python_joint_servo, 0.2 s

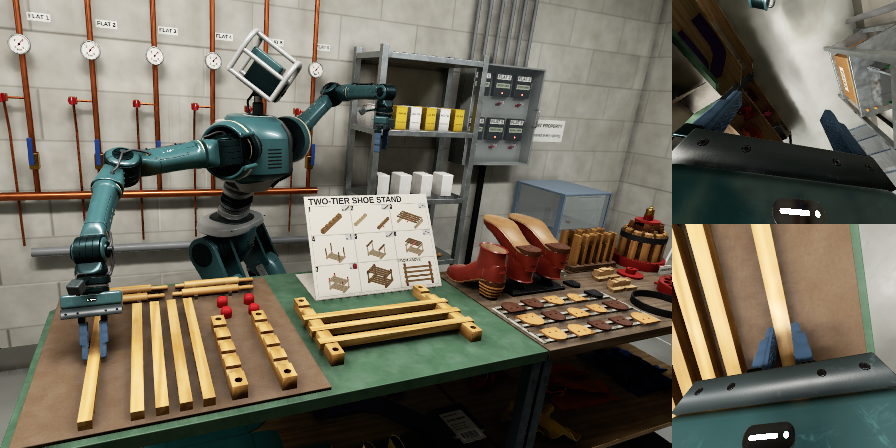R joints 97 119 -123 63 -74 40 -12, 110 -813 26, 28 -31 -91, -75 -67 0, 21. L joints -18 126 35 103 126 -93 31, 390 334 363, 0 0 -100, 0 100 0, 110. Torso joints 394. Base. Camera 814 -1441 578, -30 91 -28, 94 33 7
right.servo_j([1.690, 2.070, -2.152, 1.103, -1.300, 0.692, -0.207])
right.gripper.move(0.021)
left.servo_j([-0.314, 2.197, 0.603, 1.806, 2.195, -1.618, 0.539])
left.gripper.move(0.110)
torso.move(0.394)
base.move(0.000, 0.000, 0.000)

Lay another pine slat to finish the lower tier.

right.servo_j([1.632, 2.086, -2.078, 1.142, -1.314, 0.715, -0.183])
right.gripper.move(0.000)
left.servo_j([-0.313, 2.194, 0.602, 1.806, 2.194, -1.618, 0.539])
